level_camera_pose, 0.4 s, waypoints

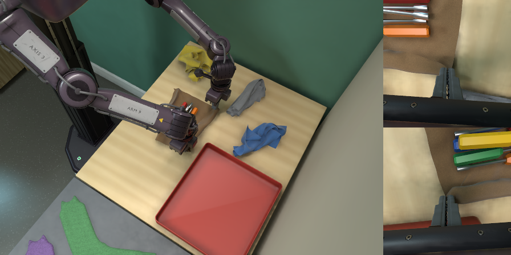R -2 1118 533, 2 100 5, 53 -6 84, 2. L 116 1119 717, -4 100 -6, 53 7 84, 2. Base. Camera 1957, 2 88 48, 100 -2 0
R500780383502600505553494584002 L529780429496600494553507584002 B500500500

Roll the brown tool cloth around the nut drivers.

R502783382503600504553495584000 L530783428497600496553505585000
